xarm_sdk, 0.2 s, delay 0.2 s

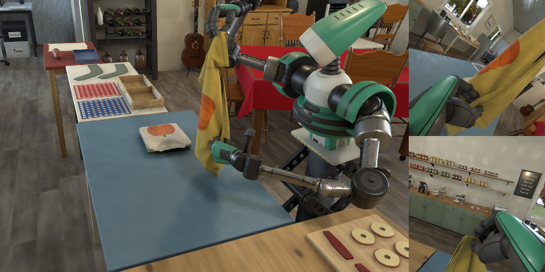R 487 -77 1364, 42 47 -77, 88 -1 47, 0, tips 18 44 121, 21 59 125, 4 57 125, -13 52 122, -28 55 109. L 471 -2 1004, -50 -85 -17, -86 50 0, 0, tips 16 -43 122, 21 -59 125, 4 -59 125, -12 -55 122, -28 -57 109. Base. Camera 989 1004 1596, -36 -81 -46, -92 38 4
right.set_servo_cartesian([486.7, -76.6, 1363.6, 148.5, -25.0, 103.8])
right.set_gripper_position(0)
right.move_thumb(17.6, 44.2, 121.5)
right.move_index(21.3, 59.0, 125.3)
right.move_middle(4.0, 56.9, 124.9)
right.move_ring(-12.5, 52.5, 121.8)
right.move_little(-27.6, 54.8, 109.4)
left.set_servo_cartesian([471.4, -2.1, 1003.9, 179.9, -80.2, -120.2])
left.set_gripper_position(4)
left.move_thumb(16.3, -43.3, 121.8)
left.move_index(20.7, -58.9, 124.9)
left.move_middle(4.2, -58.6, 124.7)
left.move_ring(-12.3, -54.6, 121.5)
left.move_little(-27.7, -56.9, 109.4)
base.move(0.0, 0.0, 0.0)

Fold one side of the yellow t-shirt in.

right.set_servo_cartesian([486.6, -76.6, 1363.8, 148.5, -25.0, 103.8])
right.move_thumb(17.5, 55.3, 116.6)
right.move_index(20.5, 47.9, 121.3)
right.move_middle(3.8, 52.6, 123.0)
left.set_servo_cartesian([471.3, -2.0, 1003.9, 179.9, -80.2, -120.2])
left.set_gripper_position(258)
left.move_thumb(14.6, -25.0, 124.4)
left.move_index(21.5, -69.1, 125.6)
left.move_middle(4.1, -68.6, 125.7)
left.move_ring(-12.3, -69.2, 121.5)
left.move_little(-27.9, -71.0, 109.5)
base.move(0.1, 0.0, 0.0)
